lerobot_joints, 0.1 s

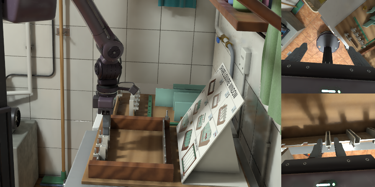R joints 71 126 -132 117 -33 -13 115, 74 -487 84, 0 0 -100, -70 -71 0, 30. L joints 135 12 -115 88 -78 44 161, 482 36 478, 0 0 -100, 0 -100 0, 110. Torso joints 915. Base. Camera -783 -1547 669, 65 69 -32, 73 -68 4
{"right_j1.pos": 71.4, "right_j2.pos": 126.1, "right_j3.pos": -132.0, "right_j4.pos": 117.4, "right_j5.pos": -32.8, "right_j6.pos": -12.6, "right_j7.pos": 114.5, "right_grip.pos": 27, "left_j1.pos": 135.2, "left_j2.pos": 11.5, "left_j3.pos": -115.5, "left_j4.pos": 88.0, "left_j5.pos": -77.8, "left_j6.pos": 44.5, "left_j7.pos": 161.2, "left_grip.pos": 100, "t1.pos": 915.1, "forward.pos": 0.0, "left.pos": 0.0, "turn_left.pos": 0.0}

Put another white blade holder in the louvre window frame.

{"right_j1.pos": 68.7, "right_j2.pos": 128.9, "right_j3.pos": -127.1, "right_j4.pos": 121.1, "right_j5.pos": -35.8, "right_j6.pos": -12.5, "right_j7.pos": 114.8, "right_grip.pos": 27, "left_j1.pos": 135.2, "left_j2.pos": 11.6, "left_j3.pos": -115.5, "left_j4.pos": 88.1, "left_j5.pos": -77.7, "left_j6.pos": 44.4, "left_j7.pos": 161.2, "left_grip.pos": 100, "t1.pos": 915.2, "forward.pos": 0.1, "left.pos": 0.0, "turn_left.pos": 0.0}
